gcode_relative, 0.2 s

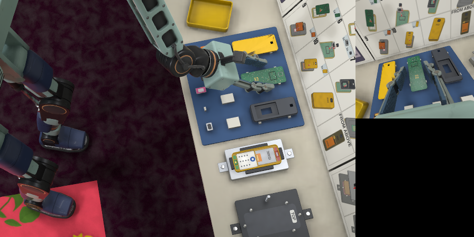R 696 125 855, 69 28 -66, 38 -93 0, 55. Camera 654 -508 2194, -10 34 -94, 98 18 -4

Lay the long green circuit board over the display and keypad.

G91 G1 X0.0 Y-0.1 Z0.6 A0.0 B0.0 C0.0 S40.4
